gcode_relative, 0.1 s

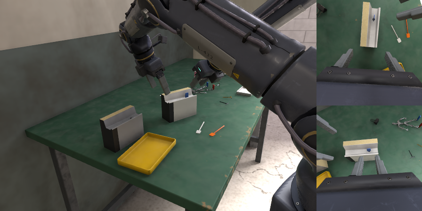R 596 118 150, 69 13 -71, 18 -98 0, 30. L 643 247 141, 7 -37 -93, -98 -18 0, 85. Camera -84 507 405, 87 -30 -40, -35 -94 -5

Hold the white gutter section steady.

T1 G91 G1 X7.2 Y1.4 Z-6.6
T2 G91 G1 X1.0 Y-4.5 Z-12.8 A0.0 B0.0 C0.0 S75.0
